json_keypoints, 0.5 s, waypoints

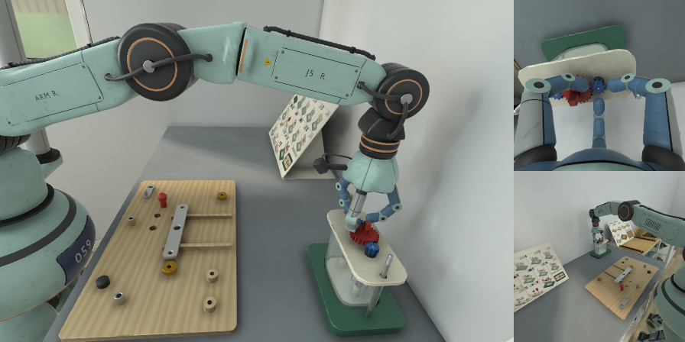R 687 -99 150, 1 0 -100, 65 76 1, 29, tips 0 -25 132, 19 10 133, -19 10 132. Base. Camera 439 -499 492, 9 86 -49, 100 -8 4
{"arm": {"points": [685.4, -99.4, 270.4, 670.7, -117.7, 150.2, 702.6, -80.3, 150.7], "thumb": [0.0, -25.1, 132.5], "index": [19.1, 10.2, 132.5], "middle": [-18.6, 9.9, 132.2]}, "base": [0.0, 0.0, 0.000]}

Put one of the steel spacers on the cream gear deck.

{"arm": {"points": [686.3, -99.4, 294.7, 670.6, -117.9, 174.6, 702.8, -80.1, 174.8], "thumb": [0.0, -23.2, 132.6], "index": [20.1, 11.2, 132.5], "middle": [-19.6, 10.9, 132.2]}, "base": [-0.4, -0.5, 0.000]}
